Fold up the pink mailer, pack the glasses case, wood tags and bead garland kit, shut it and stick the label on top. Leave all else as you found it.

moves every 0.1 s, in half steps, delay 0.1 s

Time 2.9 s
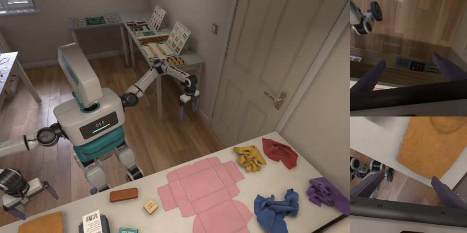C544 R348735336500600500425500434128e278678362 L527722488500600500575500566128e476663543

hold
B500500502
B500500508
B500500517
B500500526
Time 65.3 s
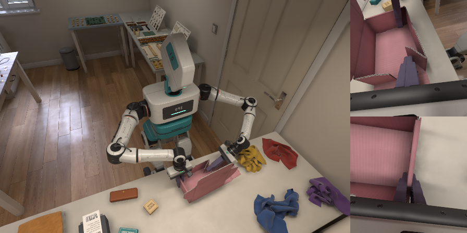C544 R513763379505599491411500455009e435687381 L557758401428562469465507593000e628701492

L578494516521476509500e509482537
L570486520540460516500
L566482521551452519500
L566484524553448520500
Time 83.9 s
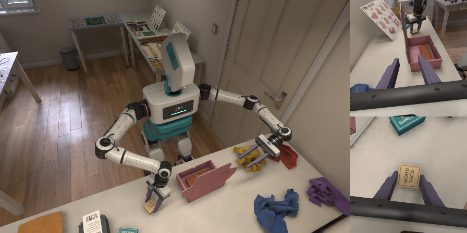C544 R474762349471591471429500571057e422682384 L596717389418542461457500590051e628694487

hold
R500500500500500500494
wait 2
R500462500
R504424501500498500500
R523402511500488500500e500450508
R546402522500472500500
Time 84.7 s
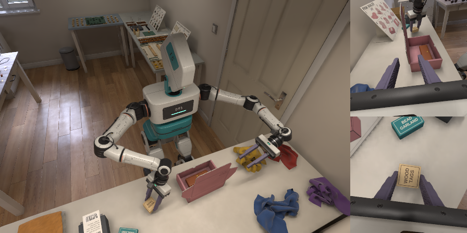C544 R474754349472592471429501570057e421679385 L596717389418542461457500590051e628694487

R579428536499452501500
R604462547500436503500
R620480548501428501500
R626482542501426499500
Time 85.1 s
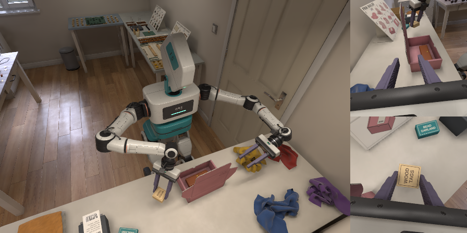C544 R494738357485591462407500536057e430669385 L596717389418542461457500590051e628694487

R628482539501426499500
R628486536500426500500e558488497
R624498535499428499500
R613514533500434497500
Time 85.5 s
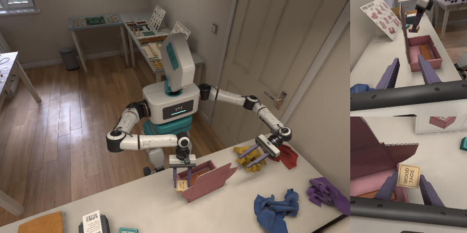C544 R518735365504591460401499488057e440668384 L596717389418542461457500590051e628694487

R570550520501458499500
R528582505501484499500
R506594500
R500588500
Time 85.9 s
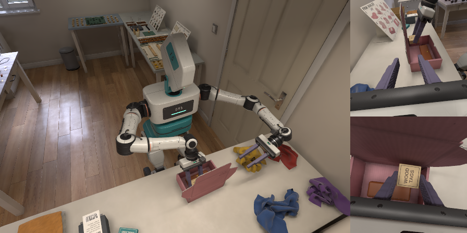C544 R534747370517592464410500457057e449676382 L596717389418542461457500590051e628694487

R500570500499500499500
R499550499499500499510
R497526500500500500507
hold
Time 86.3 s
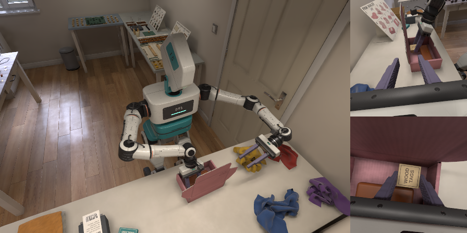C544 R534760370518591463410500457057e450681381 L596717389418542461457500590051e628694487

hold
hold
hold
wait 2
R500462500
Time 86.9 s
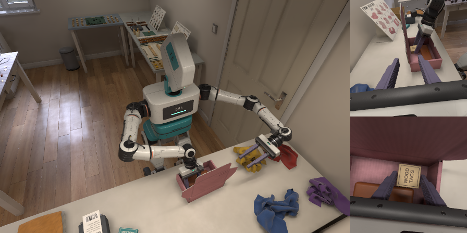C544 R534761370518591464410500457064e450682381 L596717389418542461457500590051e628694487

R500420500
R496390499
R483388495501504501509
R439426483504510501500e441462510
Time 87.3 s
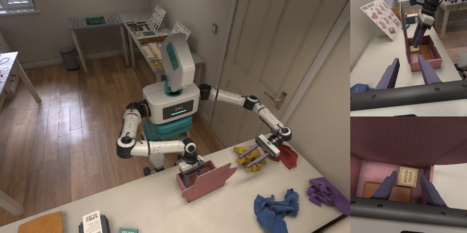C544 R534746370518591463410500457064e448675382 L596717390418542461457500590051e628694487

R393474470507516501517e405488509
R372500464510520501500e389508513
R370506462509520503509e390514520
R376506454509522503500
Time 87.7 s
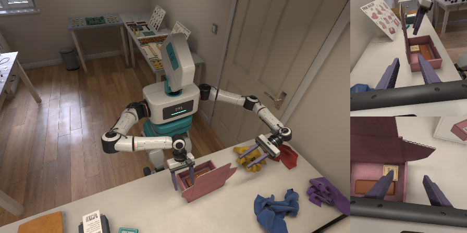C544 R514737364514593466406502466081e430671384 L596717389418542461457500590051e628694487

R380506444509522503508
R388506429509520503500
R396506418507520504507
R402504412507520504500
